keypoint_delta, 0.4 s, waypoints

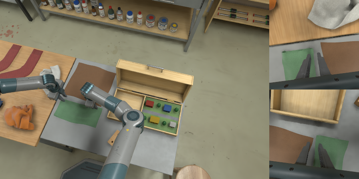R -254 1223 421, 0 100 0, -23 0 -97, 31. L -489 1234 475, 0 100 -1, 26 0 97, 24. Base. Camera 1265, 0 92 40, 100 0 0

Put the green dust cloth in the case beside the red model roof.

R478463497488499507512499492 L490468518501499507499499494
